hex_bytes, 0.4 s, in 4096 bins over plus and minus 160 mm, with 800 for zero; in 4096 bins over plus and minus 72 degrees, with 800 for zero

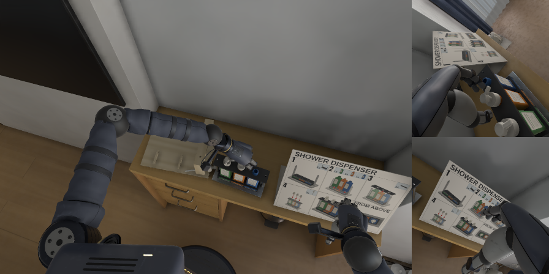R 335 852 144, 0 100 0, 42 0 91, 96, tips 15 -12 123, 21 106 124, 4 106 125, -13 107 122, -28 104 102. L 82 977 392, 10 98 19, -90 1 43, 44, tips 15 -17 125, 24 -76 125, 6 -76 125, -10 -40 66, -21 -40 59. Base. Camera 1995, -5 89 46, 100 6 0

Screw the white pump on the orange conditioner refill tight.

8008008008008008000008008008008008008008008008008008008008008008008117EC83379F86A61389F800800800800800800800800800800800800800800800800800800
